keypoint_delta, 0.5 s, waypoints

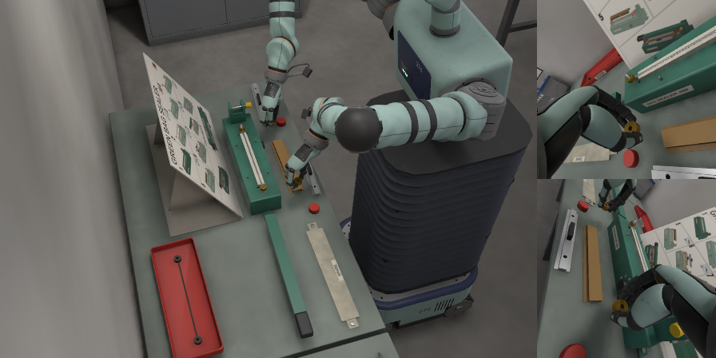R -20 1176 1208, -1 100 0, -43 -1 -90, 15, tips 12 25 104, 18 52 105, 3 52 105. L 43 1172 985, 0 100 0, 72 0 69, 15, tips 12 -24 104, 17 -51 106, 3 -52 105. Base. Camera 1245, -2 76 64, 100 3 0

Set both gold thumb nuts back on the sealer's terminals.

R489459482476499485528499513t501508498i500495498m500498499 L463463496491499491513500509t501494498i500506498m500502499 B500500500
